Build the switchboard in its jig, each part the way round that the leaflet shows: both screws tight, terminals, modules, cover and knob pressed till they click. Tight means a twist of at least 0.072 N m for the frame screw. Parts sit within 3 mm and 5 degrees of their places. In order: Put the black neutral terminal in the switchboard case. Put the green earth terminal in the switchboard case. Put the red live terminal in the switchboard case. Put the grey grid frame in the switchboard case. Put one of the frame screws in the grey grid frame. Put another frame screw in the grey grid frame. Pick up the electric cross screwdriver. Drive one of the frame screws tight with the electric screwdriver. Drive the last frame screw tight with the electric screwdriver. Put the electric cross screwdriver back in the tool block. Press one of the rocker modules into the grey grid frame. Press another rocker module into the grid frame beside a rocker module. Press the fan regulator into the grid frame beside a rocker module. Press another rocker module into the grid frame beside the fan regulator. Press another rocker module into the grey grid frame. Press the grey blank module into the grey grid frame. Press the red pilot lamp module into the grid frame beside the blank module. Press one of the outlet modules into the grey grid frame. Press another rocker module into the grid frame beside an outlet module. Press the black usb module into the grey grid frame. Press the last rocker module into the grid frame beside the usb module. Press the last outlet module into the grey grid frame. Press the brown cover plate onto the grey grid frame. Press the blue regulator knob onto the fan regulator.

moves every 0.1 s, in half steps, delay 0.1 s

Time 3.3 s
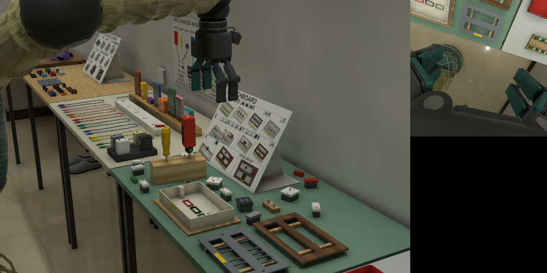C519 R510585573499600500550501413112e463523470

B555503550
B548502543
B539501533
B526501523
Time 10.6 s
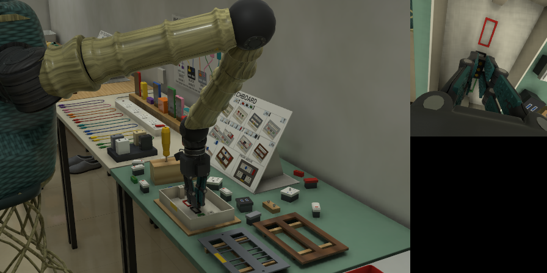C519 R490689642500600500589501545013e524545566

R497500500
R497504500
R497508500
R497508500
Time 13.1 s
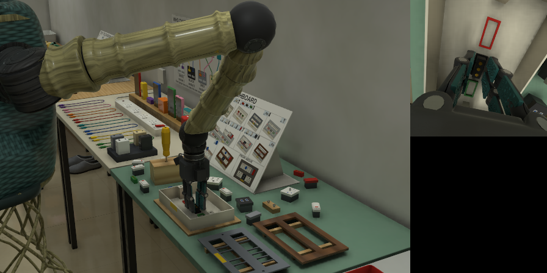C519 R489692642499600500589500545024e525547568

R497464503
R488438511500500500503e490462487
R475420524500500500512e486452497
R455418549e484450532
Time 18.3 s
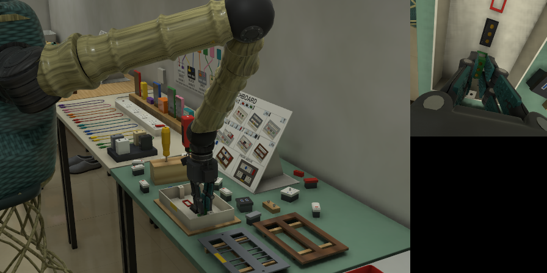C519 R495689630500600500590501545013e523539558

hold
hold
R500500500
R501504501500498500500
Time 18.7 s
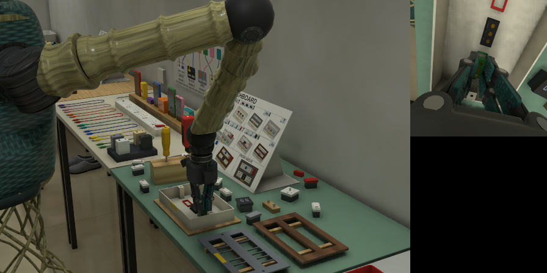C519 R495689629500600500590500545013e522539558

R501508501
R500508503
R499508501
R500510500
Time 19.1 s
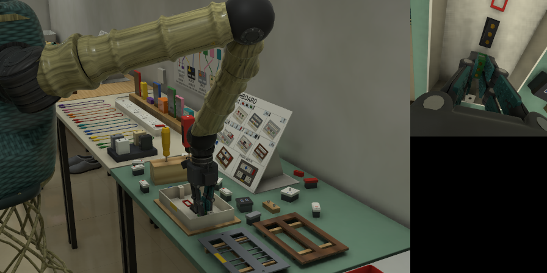C519 R495691630500600500589500545013e523541559

R500510500e503512497
R499510501
R497510500
R499514499
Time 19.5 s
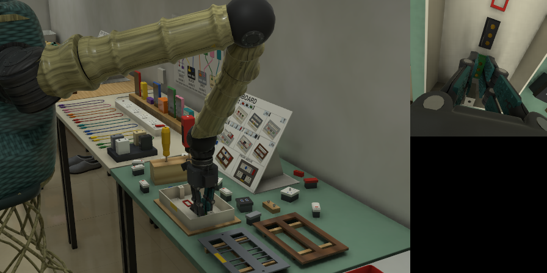C519 R496692630500600500589500545013e523542559

R499518499
R500522500
R500500500
hold
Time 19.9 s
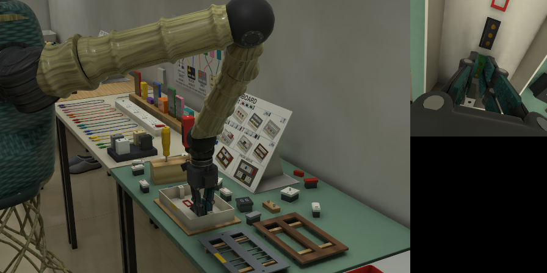C519 R496692630500600500589500545013e523542559

hold
hold
hold
hold
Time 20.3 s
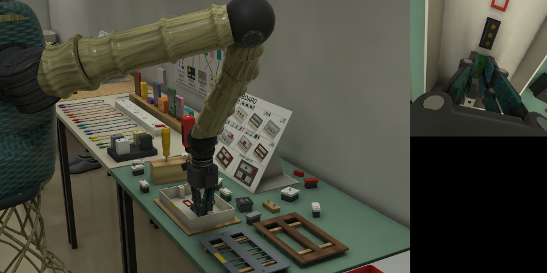C519 R496692630500600500589500545013e523542559

R497500500500500500511
R496498499
R496482499
R503460500500500500503
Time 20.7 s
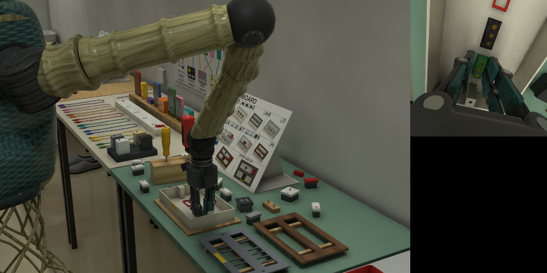C519 R495691630500600500589500545024e523541558

R521438505e484458469
R542430509500500500504e481456460
R576446516504498501500e485472456
R610470522510498504500e493500449
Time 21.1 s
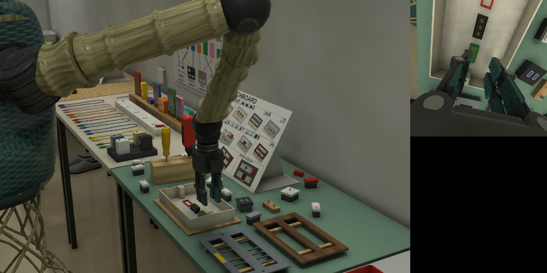C519 R504678631500600502589500546032e519533550

R628492529524494510500e499538424
R629502534538492513500e501574402
R622500538542492515500e502596407
R615494542542490515500e501600426
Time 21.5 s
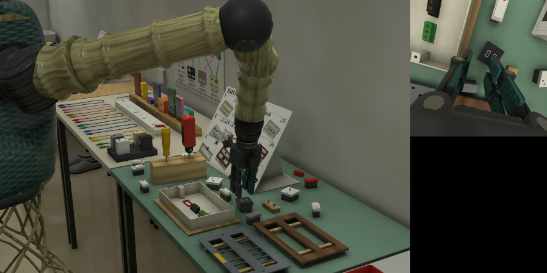C519 R532677639489596524587497550032e520546533

R615488550539492512500e505590462
R618484559531494509500e511574500
R617480568518498505500e519548543
R616476572508500500500e524530574
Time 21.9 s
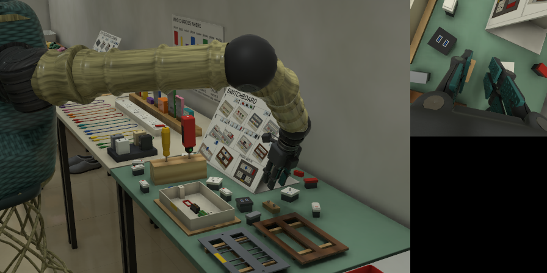C519 R557674650480588543584493553032e522562533

R610476577e525524592
R604480586501500499500
R589490601
R571500615
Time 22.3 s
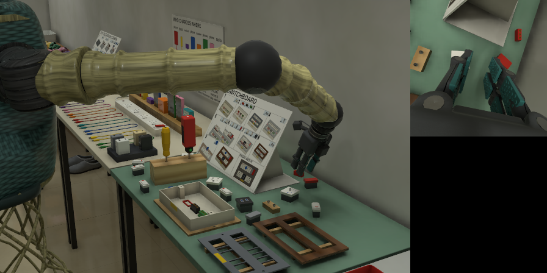C519 R580670667479587544584493553032e527567556

R537516625
R500534627
R476542620
R468544605e490538590
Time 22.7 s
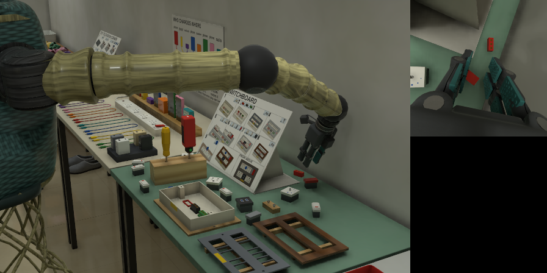C519 R584675693479587544584493554032e527575583

R472540580e490536565
R479534553
R488520528
hold
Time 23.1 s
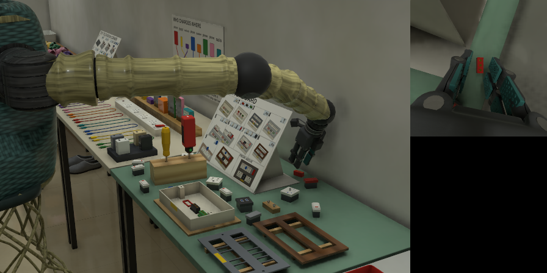C519 R580682706480587544584492553032e525581594

hold
hold
R498508510
R500518520
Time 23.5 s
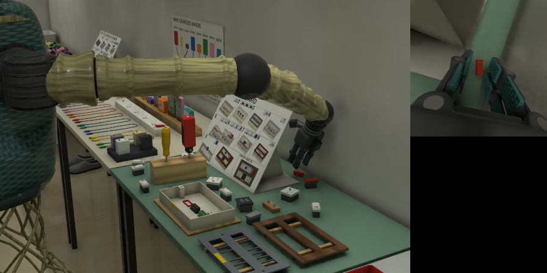C519 R580683707480587544584492553032e525582595

R498524524
R498524521
R497524514
R498524507
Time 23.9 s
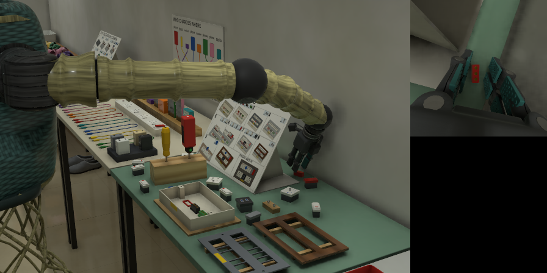C519 R580689711480587544584492553032e524587601

R497518506
R497510503500502500475
R500502500
R500500500500500500500
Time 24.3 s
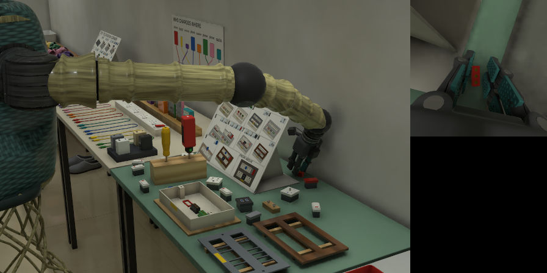C519 R580691711481587544585492552013e523588602

hold
hold
hold
R499484499
R500468492
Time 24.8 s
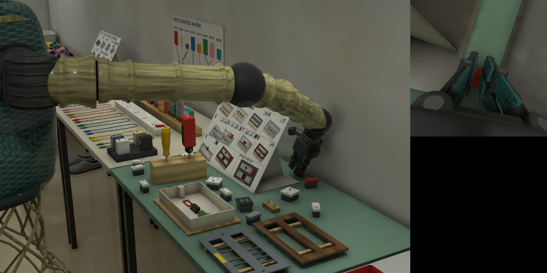C519 R580691711480587544585492553013e523588601

R509456466
R515456435
R525456404
R529460386e515468397
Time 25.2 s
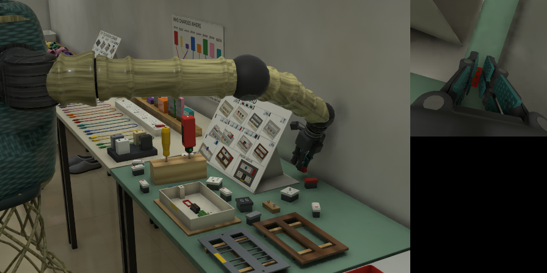C519 R582682701481588545585492552013e527579588

R527464375e512472388
R519468373499500501500e506472391
R500472373497502503500e498466383
R476474374499502504500e493462377
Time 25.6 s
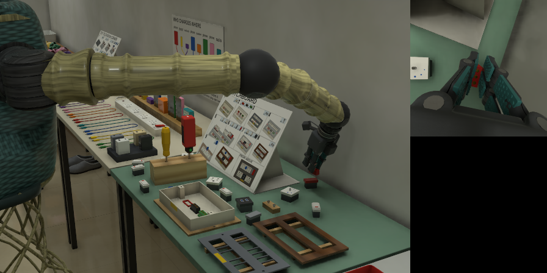C519 R587675675481588545585492552013e528572563

R446480383498502504500e484464371
R420488399498502504500e478472376
R398494420496502504500e474472389
R382498438496502504500e474476406
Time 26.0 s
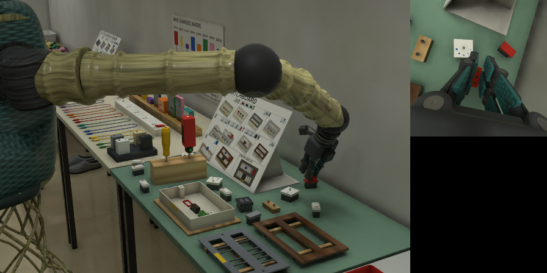C519 R574672651481588544587494550013e523565536

R372500459497502506500e475474425
R368502475499502504500e479478443
R367504492498502504500e484480463
R367506506498502504500e490482481
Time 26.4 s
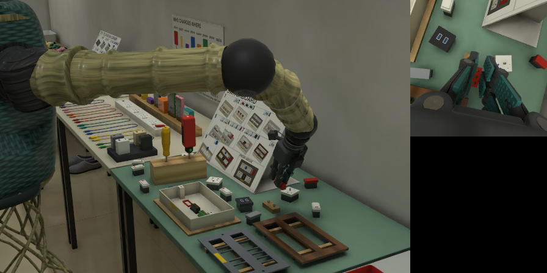C519 R547672643480588544588496548013e518559523

R367506517498502504500e497476503
R365504524499502504500e502470517
R366506528499502504500e508468537
R369510531e513462560
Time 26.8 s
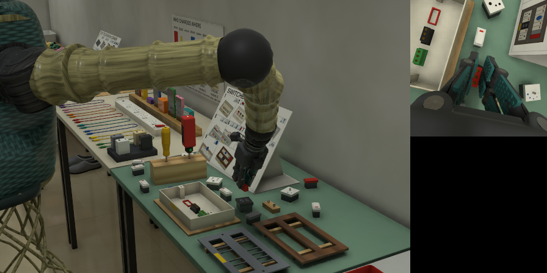C519 R518674647479588543589499546013e519553526

R371516533499500501500e517456581
R375522531e518454602
R392532529e516474606
R415540524e517510575
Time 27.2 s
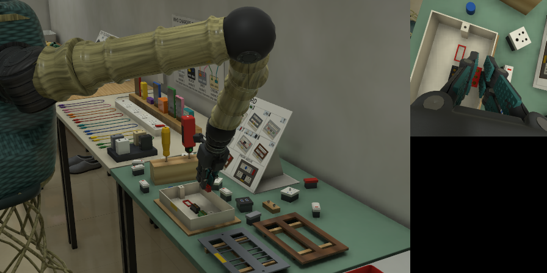C519 R491678654479588543589500545013e522544547

R449542513e515536538
R480538502e511538512
R496524499e506524500
hold
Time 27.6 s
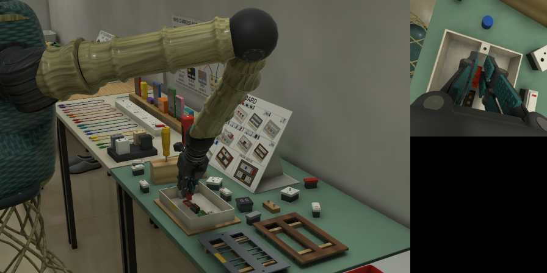C519 R482687656478588542589500546013e525551552

hold
hold
hold
R503502500
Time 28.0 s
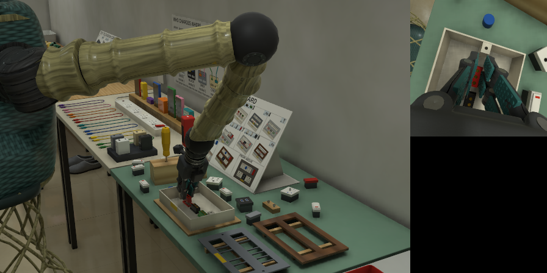C519 R482687656478588543589500546013e525551552

R503506503
R501508504
R501508501
R500510500
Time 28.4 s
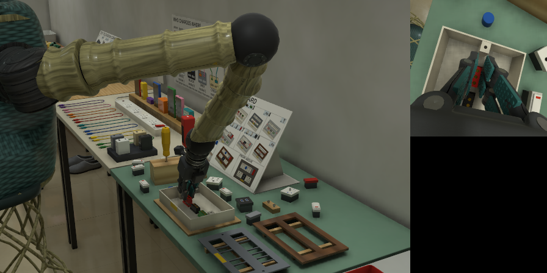C519 R482688656478588542589500546013e525552553

R500510500
R500510500
R500510500
R500512500500500500500
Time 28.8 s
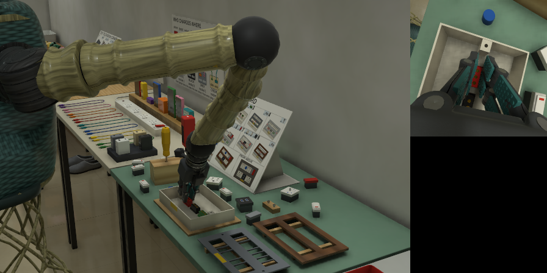C519 R482690656478588543589500546013e525554554

R500516500
R500520500
R500522500
R500500500
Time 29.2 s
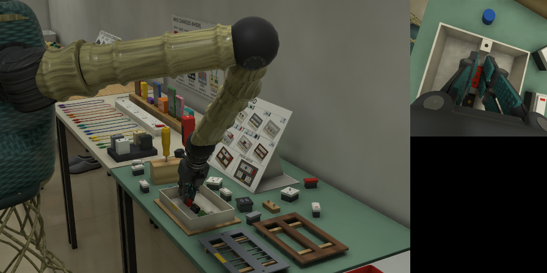C519 R482690656478588543589500545013e525554554

hold
hold
hold
hold
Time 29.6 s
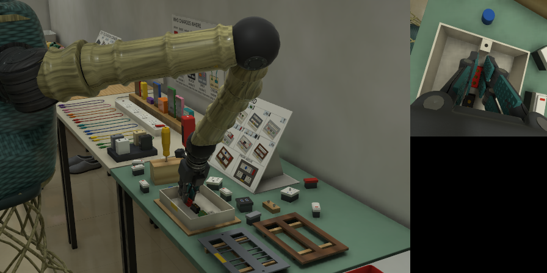C519 R483690657478588543589500545013e525554554

hold
R499502499500500500511
R499500496
R497484497
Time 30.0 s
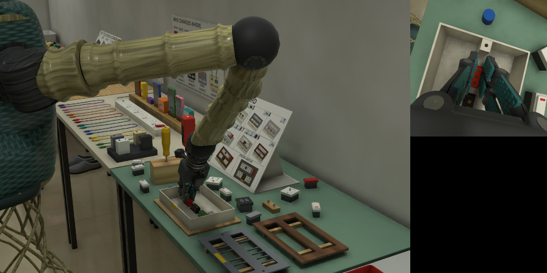C519 R482691656478588543589500545024e525554553

R500464494499500499503
R510452473493500496500
R522450442489500494519
R533458410485500493500e472432433
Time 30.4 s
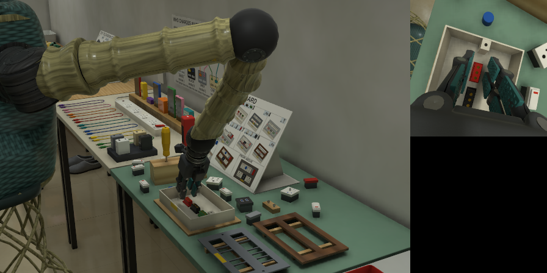C519 R484683652480589540589500545030e522543548

R543470386479500490527e466444419
R548482374475500488500e463452419
R546490372473498487527e463458427
R548496374472498485500e466460438
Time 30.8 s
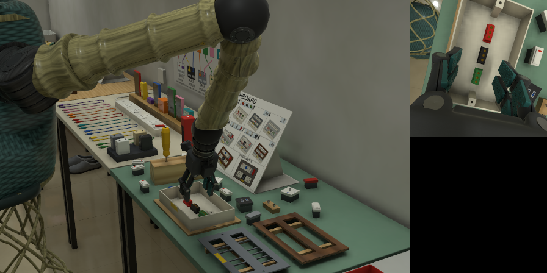C519 R493677627487595527589500545069e514533529

R548498374471500487522e467460451
R549502372471500487500e468460461
R549504372471500487500e469462471
R548510374472500485500e475466480
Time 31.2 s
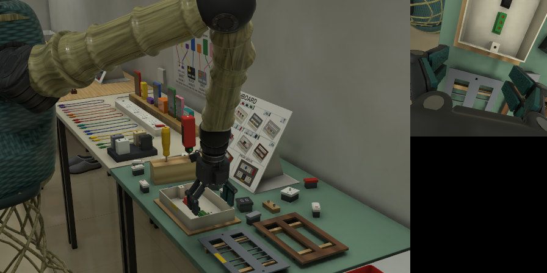C519 R503677600496600509589500546099e507525518

R546516375473500487500e482474487
R540526392479500490500e492490494
R533538413482500493500e503508497
R521542447487500496500
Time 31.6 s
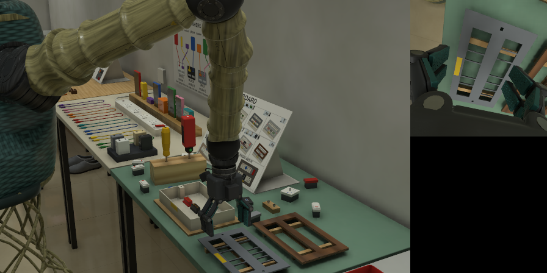C519 R512682575504600493589500546099e504523514

R509538478493502496500
R503524494
hold
R499498501
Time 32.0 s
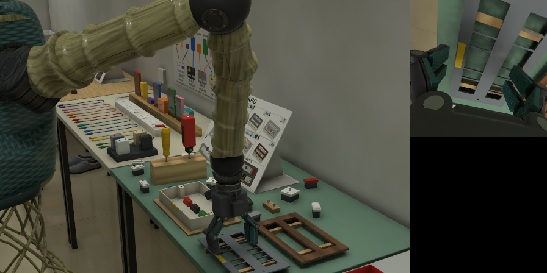C519 R515689570505599489589500545099e506528515

hold
hold
hold
R497514503
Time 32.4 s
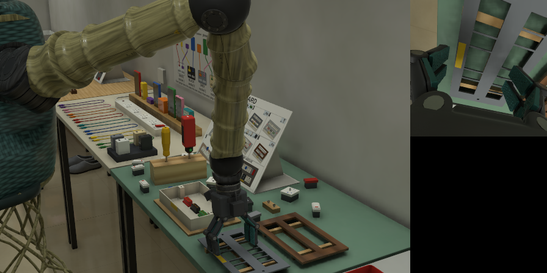C519 R514688570506599489589500545099e506528515

R496528507499498501500
R496528504e514532503
R500520503500500500500
hold
